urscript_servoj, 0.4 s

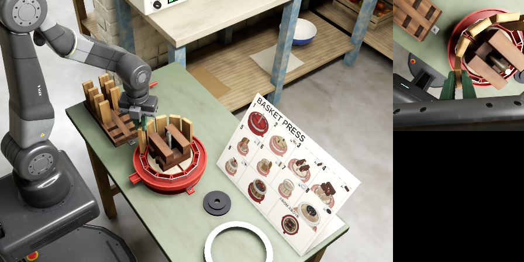R joints -8 19 114 0 48 -37, 390 -22 198, 0 0 -100, 70 -71 0, 11. Torso joints 480. Base. Camera -5 -865 1210, 39 54 -75, 82 -58 1
servoj([-0.1315, 0.3356, 1.9812, 0.0017, 0.8291, -0.6520])
rq_move(230)
set_torso([0.480])
set_base([0.000, 0.000, 0.0000])

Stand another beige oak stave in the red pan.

servoj([-0.1318, 0.3698, 2.0051, 0.0025, 0.7586, -0.6524])
rq_move(255)
